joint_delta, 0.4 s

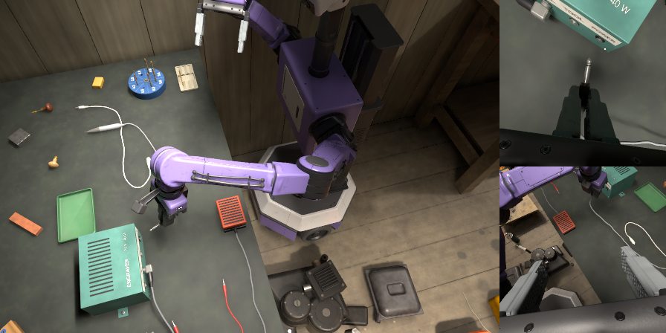R joints 135 4 124 56 66 122 -35, 386 86 370, 32 58 -75, 91 -41 7, 94. L joints 138 41 52 66 78 108 2, 612 374 89, 25 11 -96, 37 -93 -1, 12. Torso joints 452. Base. Camera 515 812 981, -15 -51 -85, -96 27 1

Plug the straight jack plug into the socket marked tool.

L467552505464533449265488
